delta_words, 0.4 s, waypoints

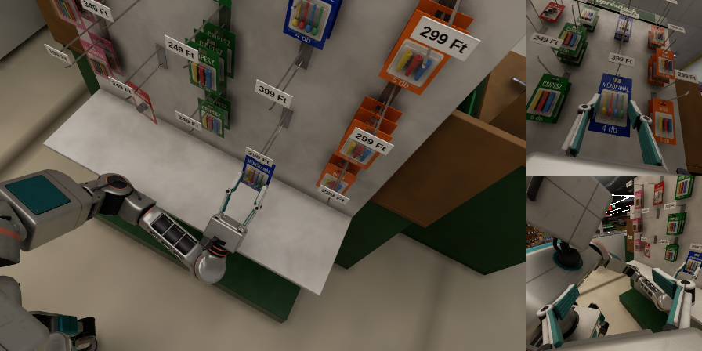R -124 642 -94, -54 18 82, 82 -11 56, 144. L 73 835 417, 39 -63 68, 87 0 -49, 59. Camera 1057, 11 88 47, 99 -12 0

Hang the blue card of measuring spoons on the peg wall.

R right 0 L right 10 down 3 away 21 tipaway 0 close 2
